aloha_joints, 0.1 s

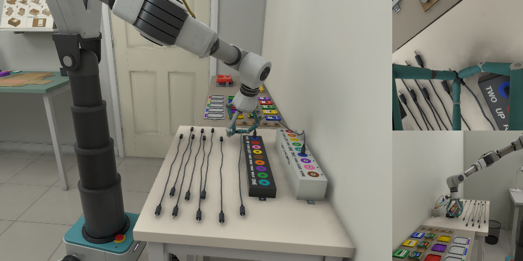R joints 64 4 -98 67 89 -63 111, 502 155 8, -23 27 -94, 61 -71 -35, 7, tips 0 -10 163, 9 3 166, -10 4 166. Torso joints 514. Base. Camera 611 -817 426, -24 90 -38, 97 25 0
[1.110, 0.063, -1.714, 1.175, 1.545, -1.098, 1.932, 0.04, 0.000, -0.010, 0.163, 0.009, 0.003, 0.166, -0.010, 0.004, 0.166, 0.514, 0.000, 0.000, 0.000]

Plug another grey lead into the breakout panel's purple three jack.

[1.124, 0.076, -1.706, 1.207, 1.547, -1.113, 1.949, 0.00, 0.000, -0.009, 0.163, -0.002, 0.001, 0.160, 0.001, 0.001, 0.160, 0.514, 0.000, 0.000, 0.000]
